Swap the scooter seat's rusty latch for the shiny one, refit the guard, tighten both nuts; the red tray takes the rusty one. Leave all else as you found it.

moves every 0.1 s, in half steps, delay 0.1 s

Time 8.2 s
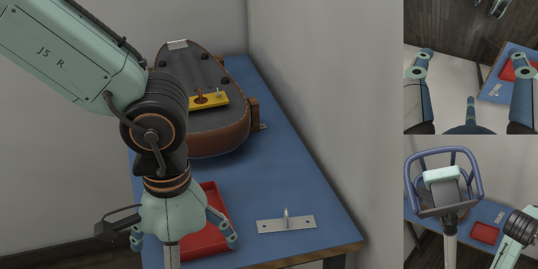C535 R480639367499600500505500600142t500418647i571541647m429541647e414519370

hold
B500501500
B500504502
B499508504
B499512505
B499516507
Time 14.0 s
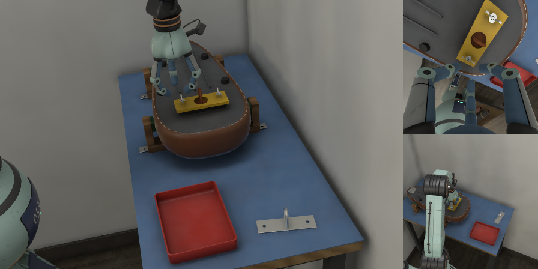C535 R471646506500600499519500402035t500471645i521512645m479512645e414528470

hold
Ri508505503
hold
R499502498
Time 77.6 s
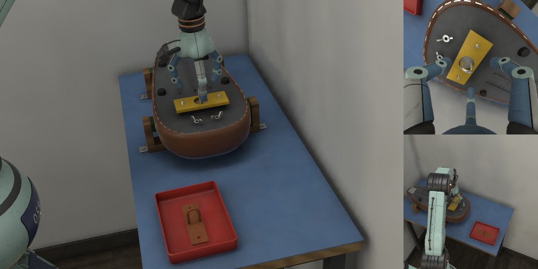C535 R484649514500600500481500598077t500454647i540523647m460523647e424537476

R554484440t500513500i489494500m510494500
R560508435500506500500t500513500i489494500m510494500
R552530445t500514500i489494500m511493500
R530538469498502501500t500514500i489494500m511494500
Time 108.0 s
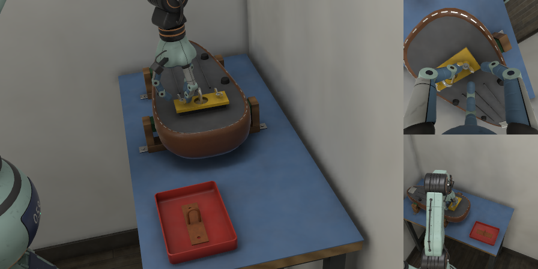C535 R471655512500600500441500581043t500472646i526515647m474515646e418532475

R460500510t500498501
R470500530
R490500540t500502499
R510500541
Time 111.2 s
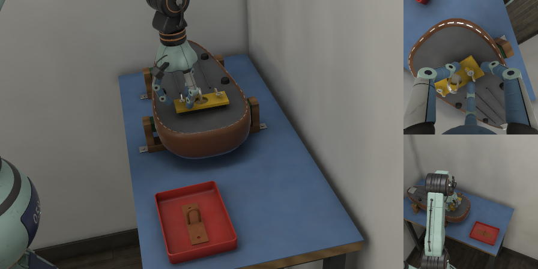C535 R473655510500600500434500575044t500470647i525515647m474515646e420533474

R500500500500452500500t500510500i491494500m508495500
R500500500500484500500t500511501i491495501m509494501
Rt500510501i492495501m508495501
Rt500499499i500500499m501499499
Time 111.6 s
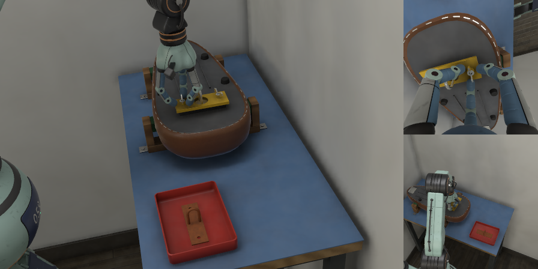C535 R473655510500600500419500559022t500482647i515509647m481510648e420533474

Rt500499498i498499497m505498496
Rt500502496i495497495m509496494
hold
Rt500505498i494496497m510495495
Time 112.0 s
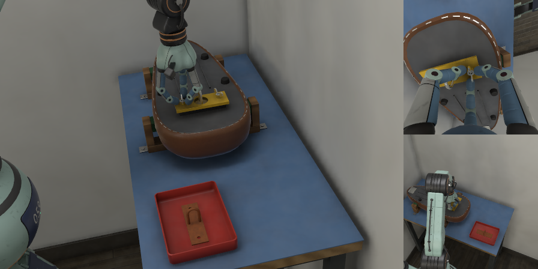C535 R473656510500600500419500559017t500484643i511506642m482510645e420533474

Ri496498499m510495496
Rt500502500
hold
R499500498500506500500
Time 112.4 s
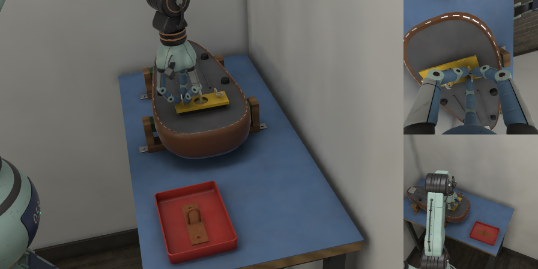C535 R473655510500600500419500559014t500486643i510506643m482509646e420533474

R499500498500540500500
R501500497500576500500
R499500498500596500500t500502500i496499499
R499500498500600500500m502500500
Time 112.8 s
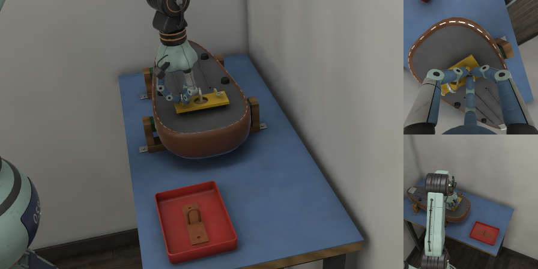C535 R473655510500600500447500585010t500486643i510505643m488506643e420533474

R497502499500598500500t500500501i499500500m497503502
R497502499501598502500i499499500
R498502501501598502500m499502501
R498502501500596500500t500502500i497499500m502498499
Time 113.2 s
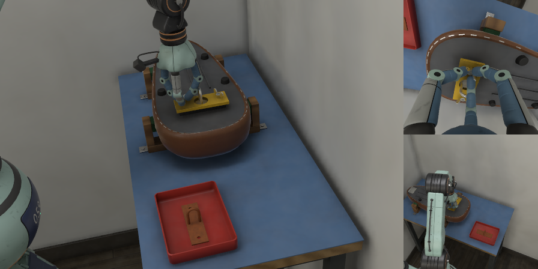C535 R474655509501600500525500597010t500485645i511505643m491508644e420533474

R496504502501600502500t500503499i496499499m501496499
R495504503502600504500t500505498i494498498m503497498
R496504502501600502500t500506498i493497498m505497498
R497504504501600502500
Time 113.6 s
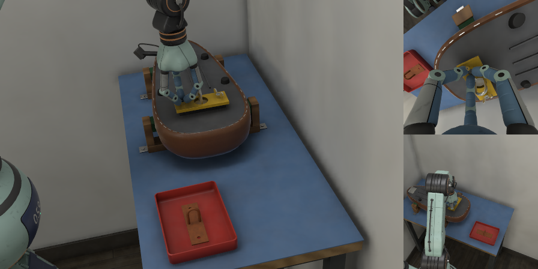C535 R473655509501600500584499554007t500486645i511505644m492504643e420533474

R497504504501598502500
R498506505501592502500
R499506507500560500500t500507497i490497496m502499499
hold
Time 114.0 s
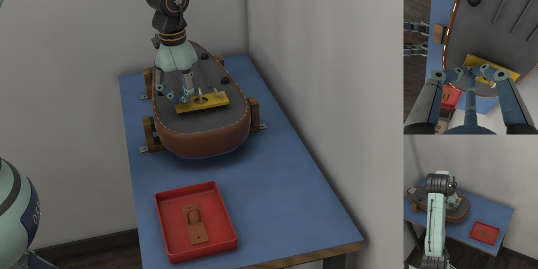C535 R473655508500600500600500497006t500486646i513504645m495503642e420532474

hold
hold
R501506511500494500500t500505497i490498496
R501506511500486500500t500501499i495500499m495503502
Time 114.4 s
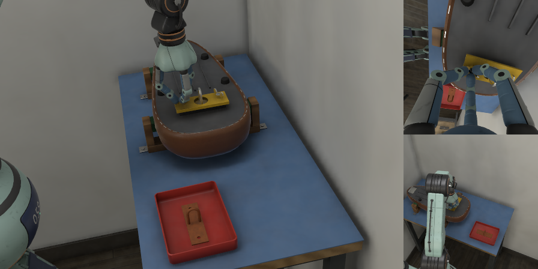C535 R473655508501600500600499496005t500487646i513504645m496502642e419532474

R500504509498486501500t500496501i501504502m490506505
R500498509498488501500t500495501i504505502m489506505
R500482509500492500500t500495501
R500466509t500494501i504504502
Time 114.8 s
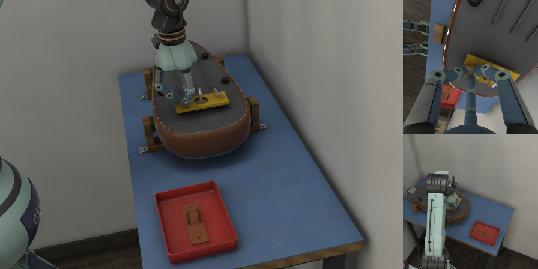C535 R473654509500600500600500506016t500484646i514508646m486508646e419532474

R499462507i502501501
R499468503t500494500i505503500m494504500
R500472500t500484500i515508500m484509500
R504466498t500473500i524514500m475515500
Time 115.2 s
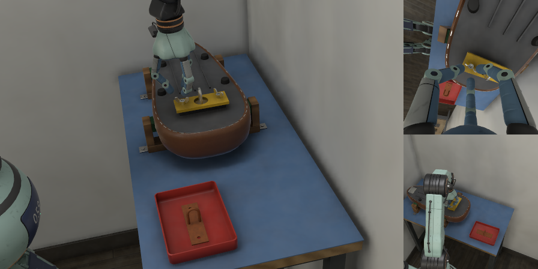C535 R473646510501600500600499507035t500473647i521512647m478512647e415529472

R514450496t500467500i531518500m470518500
R527434492t500464500i533519500m467519500
R542430487t500467500i531518500m469518500
R551434483t500480500i521512499m479512499
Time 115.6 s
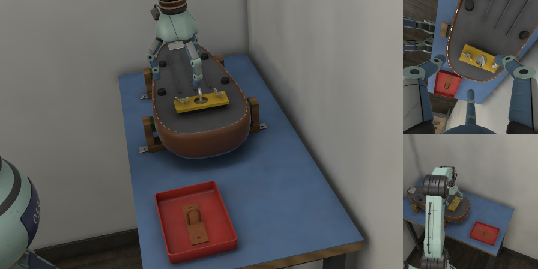C535 R478633508501600501600499507125t500429648i560535648m439535648e413527469

R544450486t500491499
R531470490t500495499
R514486496
R504496498t500499500
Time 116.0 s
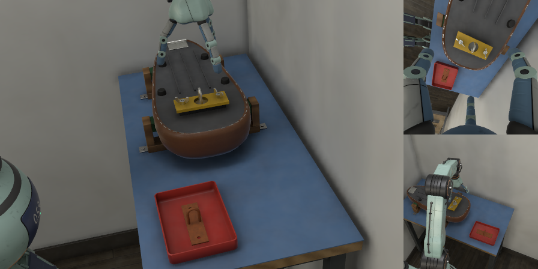C535 R485625506500600500600500507142t500417647i571541647m429541647e415528468

Rt500501500
hold
hold
hold
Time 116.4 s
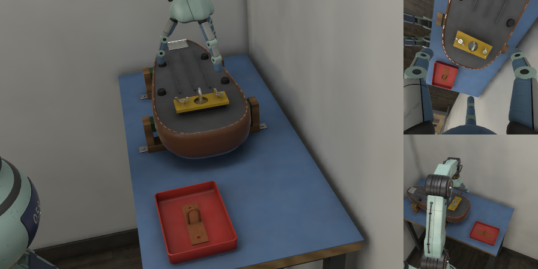C535 R485625505501600500600499507142t500418647i571541647m429541647e415528468

hold
hold
hold
hold
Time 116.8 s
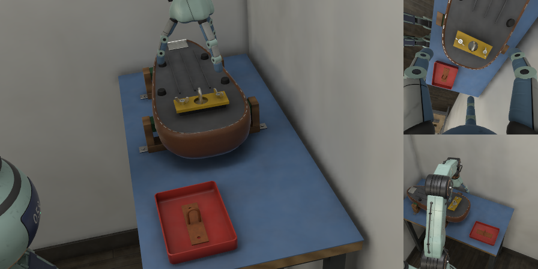C535 R485626505501600500600499507142t500418647i571541647m429541647e415528468

done
